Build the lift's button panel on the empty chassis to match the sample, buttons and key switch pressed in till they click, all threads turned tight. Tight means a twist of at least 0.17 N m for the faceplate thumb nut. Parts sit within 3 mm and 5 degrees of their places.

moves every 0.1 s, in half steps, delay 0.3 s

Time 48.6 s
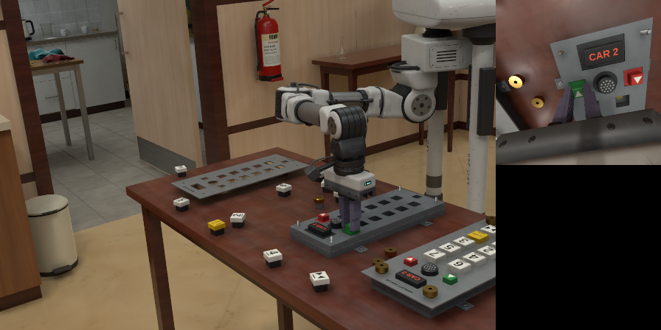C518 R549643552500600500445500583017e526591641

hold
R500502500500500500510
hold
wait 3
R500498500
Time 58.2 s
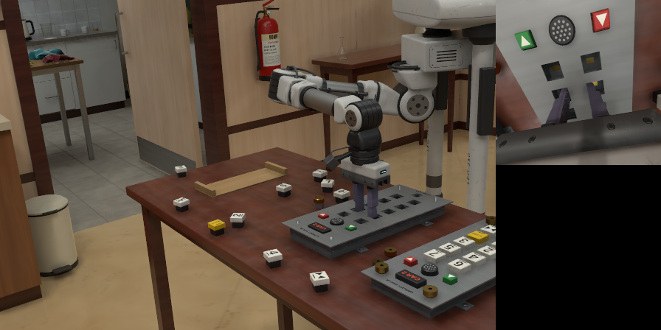C518 R561645574500600500444500583030e523583657

R500496500
R500472500
R494446501500502500508
R464434507500512500500
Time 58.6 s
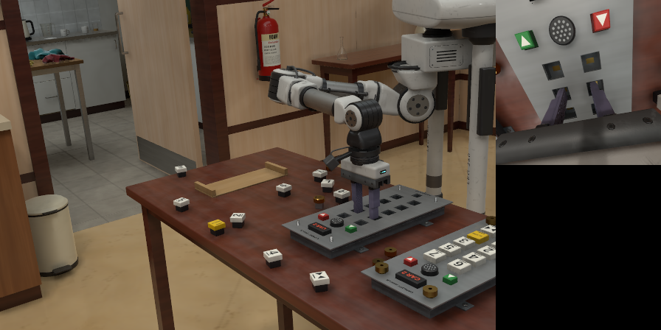C518 R561645574500600500444500583040e523583657

R431438514500522500500
R401462520500530500500
R384488524500538500500
R374500525502542500500
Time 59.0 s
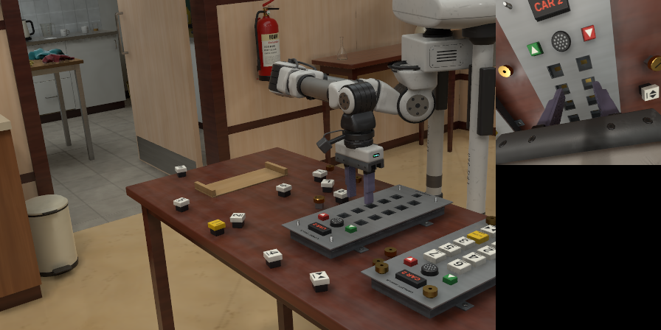C518 R556634575500600500450500586048e524579660

R372502525502540500500
R374502525500540502500
R374502527500542502500
R374502527500542502500
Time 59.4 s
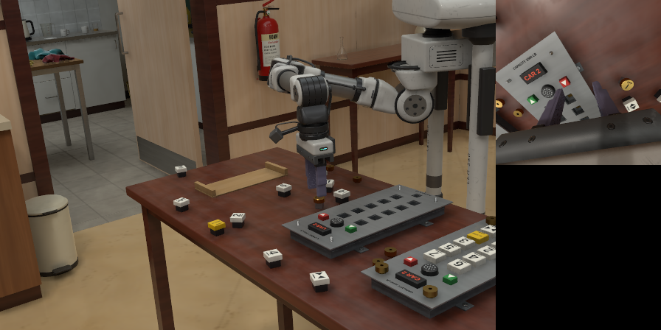C518 R534630579501600500472500596048e524578670

R376502524500540502500
R389512521500534502500
R411524516500528502500
R449538508500518500500
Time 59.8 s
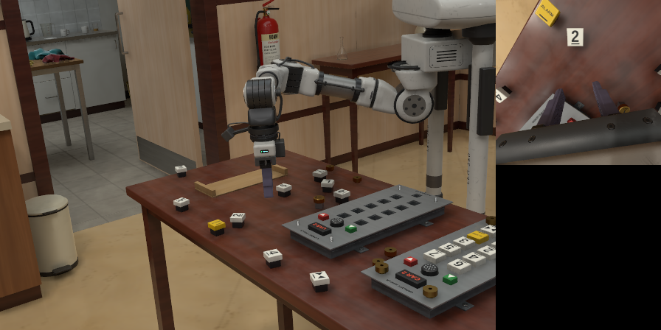C518 R503631585501600500506500600048e524579674

R480544502
R496532500
hold
R502500500500500502500
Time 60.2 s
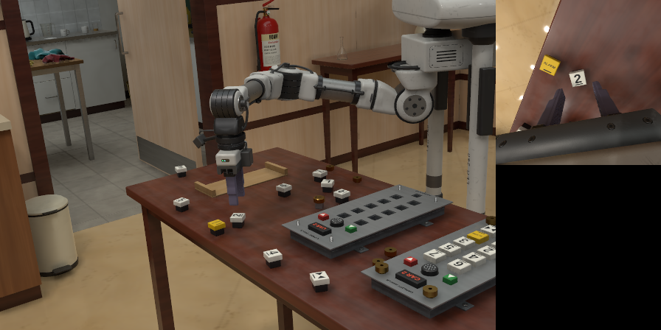C518 R487637588501600500524500597048e523583671

hold
hold
R498516500
R498532500500502500500
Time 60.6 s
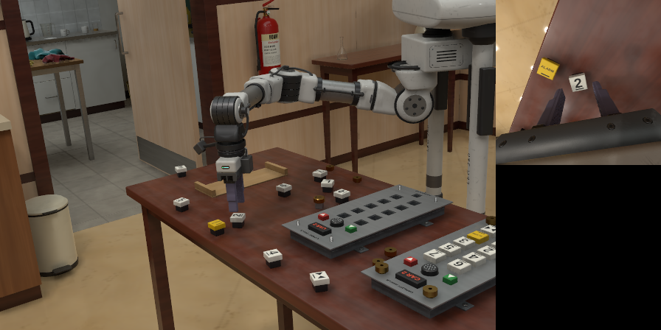C518 R487639588500600500524500597048e522585672

R500538500
R500532500
R500518500
hold
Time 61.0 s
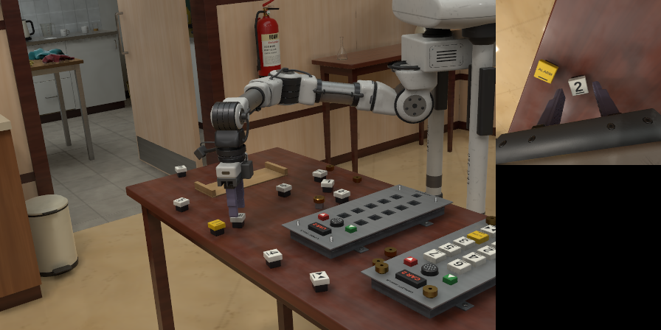C518 R487644588500600500525500597048e522586672

hold
R500500500500500500474
hold
hold
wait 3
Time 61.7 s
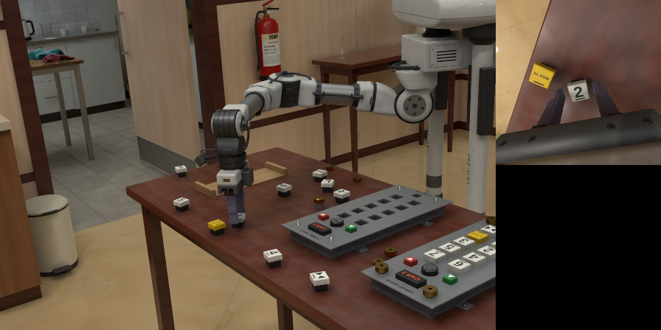C518 R487647588500600500525500597048e521588672

hold
hold
hold
R500500500500500500504
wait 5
R500472500
R504444500
R524424496500494500500
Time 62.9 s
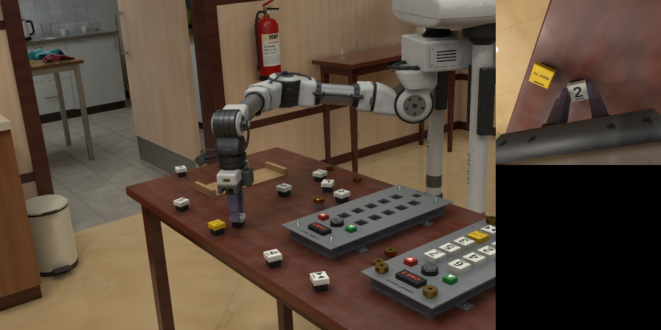C518 R487647588500600500525500597029e521588672

R549424492500486500500
R585448485500476500500
R611480481500468500500
R623498478500466498500
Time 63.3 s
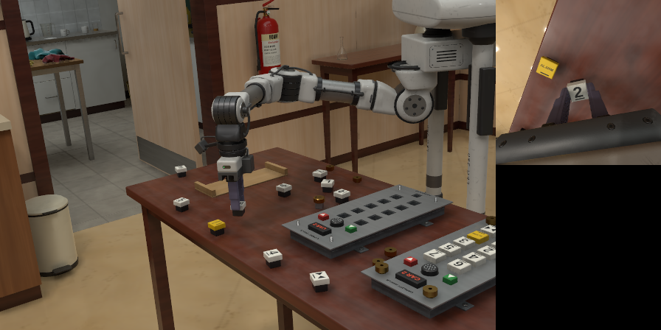C518 R489637587500600500523500597029e522583672

R627500477500466498500
R627502477500464498500
R627500477500464498500
R627500477500466498500
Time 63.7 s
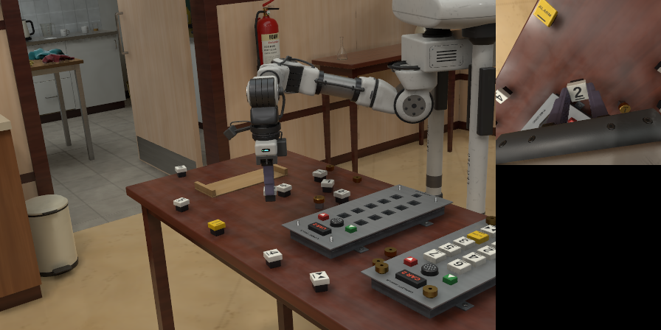C518 R510630584499600500502500600029e524578674

R627500477500466500500
R625500479500466500500
R625502479500466498500
R617506480500468498500
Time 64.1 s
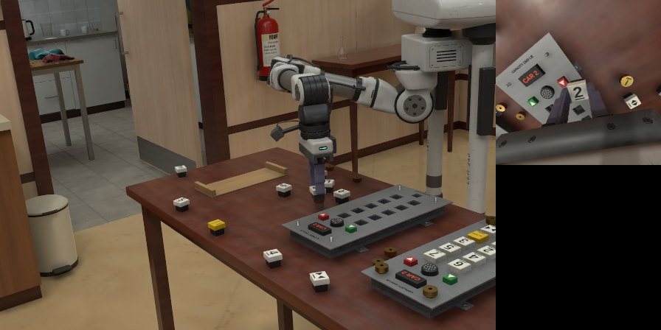C518 R538630580500600500476500597029e524577670

R601512481500472500490
R565526487500482500500
R530538494500492498500
R508528499
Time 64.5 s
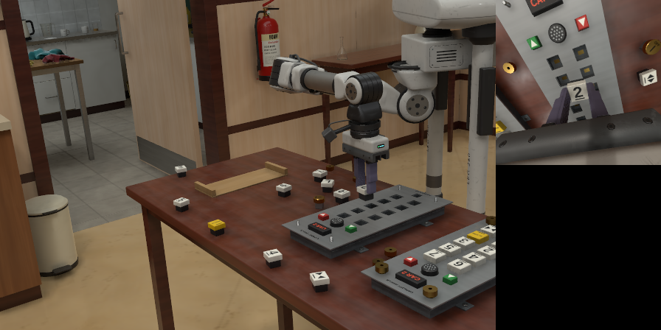C518 R565631576500600500452500588029e525576658

R500510500
hold
R498500500
hold
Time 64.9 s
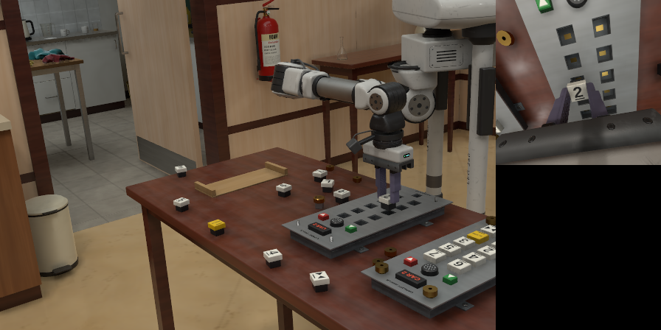C518 R574637574500600500445500583029e526578652

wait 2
R500504500
R500510500
R500512500
R500514500
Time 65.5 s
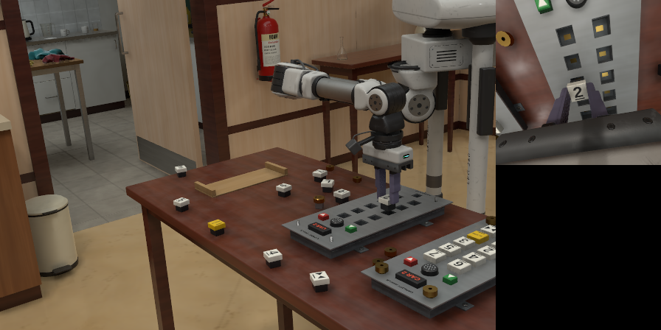C518 R574637574500600500445500584029e526578652

R502516500
R502518500
R500520498
R500520500
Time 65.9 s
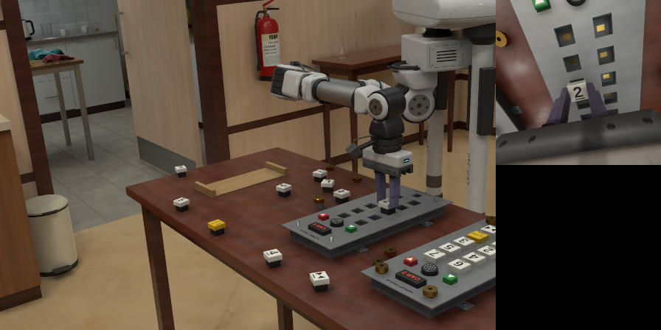C518 R574640574500600500445500584029e525579652

R500520500
R500524500
R498526498
R498530498
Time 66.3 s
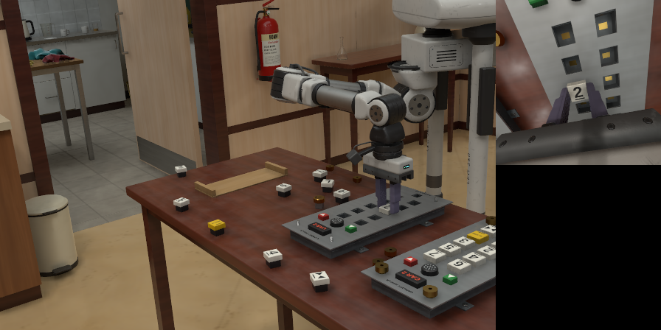C518 R574643574500600500445500584029e525581651

R498532498
hold
hold
hold
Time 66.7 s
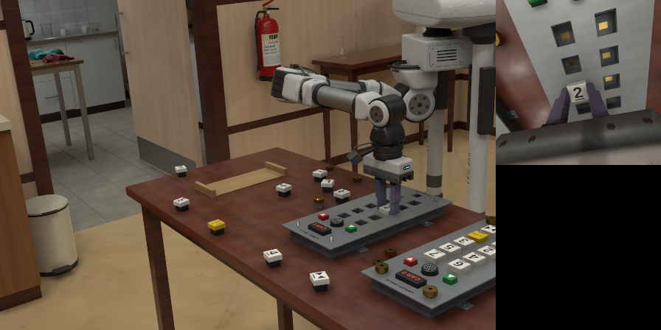C518 R574644574500600500445500584030e525581651

R500514500
R500504500502498500510
R500500500
R500500500500500500500
hold
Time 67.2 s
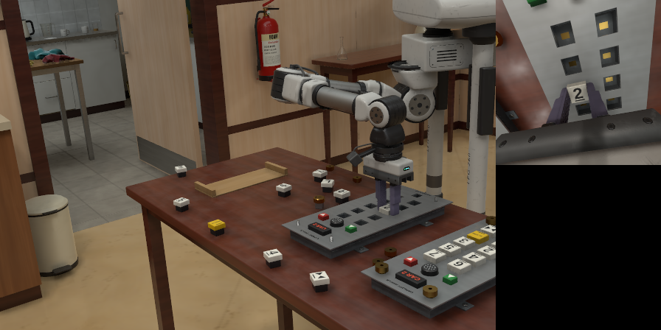C518 R574644574500600500445500584029e525581651

hold
hold
R500496500
R500476500
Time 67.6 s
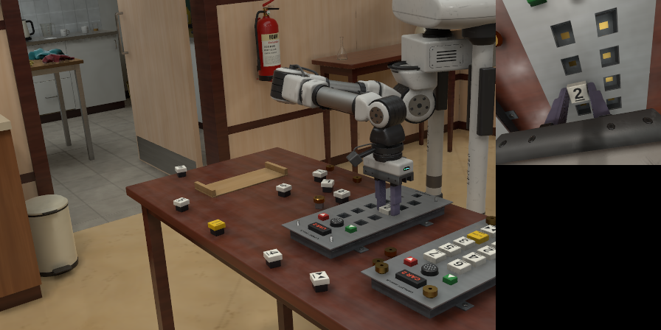C518 R574644574500600500445500583039e525581651

R498454504500500500509
R488438527500492500500
R476438554500484500500
R465462583500476500500
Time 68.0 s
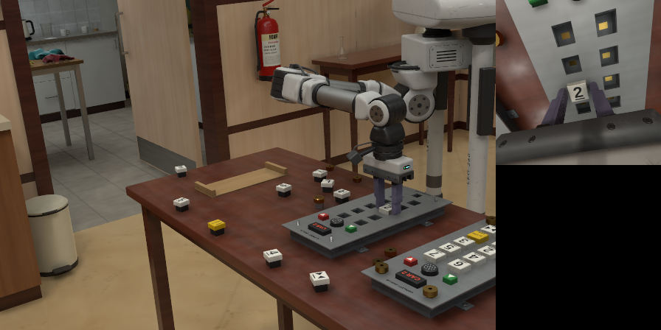C518 R574642574500600500445500583039e525580652

R456488602500470500500
R453500610500466500500
R453500610502466500500
R455500610502466500500
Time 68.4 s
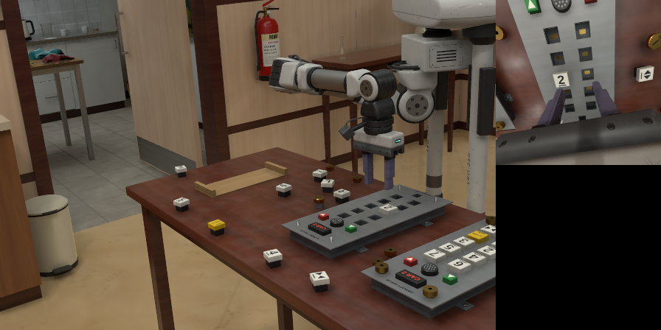C518 R569631585500600500436500577048e524577665

R455502610502466500500e529536632
R453502612500466500500e552514636
R455504608500468500500e561516631
R464514591502474500500e553532604
